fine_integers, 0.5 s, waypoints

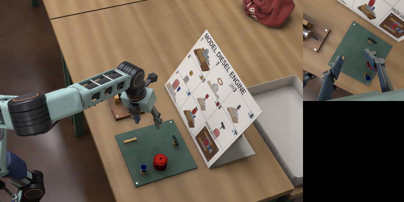R 583 2 134, 24 9 -97, 82 -55 15, 68. Base. Camera 366 -933 1382, 15 63 -76, 98 -18 5
58253,161,13424,27044,14751,4059,6808,0,0,0

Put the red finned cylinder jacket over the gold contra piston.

61194,-10659,8297,24924,19078,-86,6808,0,5,0
